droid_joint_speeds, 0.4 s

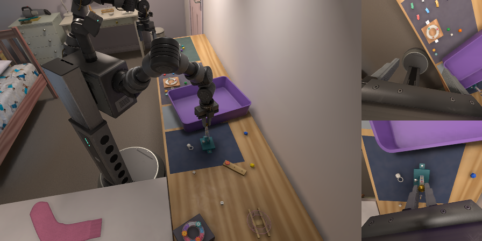R joints 15 135 -54 126 -40 18 -134, 197 -608 143, 0 0 -100, 88 -48 0, 16. L joints 156 -9 -135 89 -26 65 -159, 457 -17 368, 0 0 -100, 0 -100 0, 110. Torso joints 634. Base. Camera -482 -1016 926, 55 47 -69, 59 -81 -8

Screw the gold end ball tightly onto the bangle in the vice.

[-0.01, -0.06, -0.02, 0.00, 0.01, -0.06, 0.00, 0.91, 0.00, 0.00, 0.00, 0.00, 0.00, 0.00, 0.00, 0.00, 0.000, 0.000, 0.000, 0.000]
